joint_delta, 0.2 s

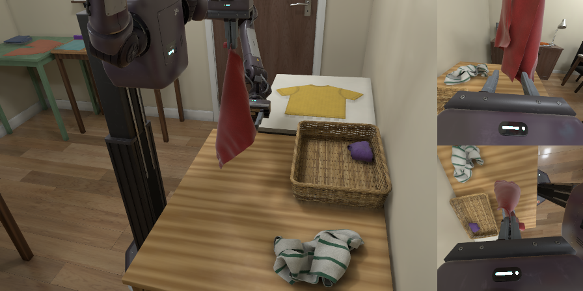R joints 157 26 -113 119 -68 56 -87, 345 -73 522, 0 0 -100, -100 4 0, 2. L joints 64 54 -117 108 13 33 50, 364 -8 232, 1 -99 -12, -100 -1 0, 49. Torso joints 824. Base. Camera 621 -1000 820, -29 79 -54, 95 30 -8

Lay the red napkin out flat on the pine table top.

R500500501500500500500498 L487468512492502473502500
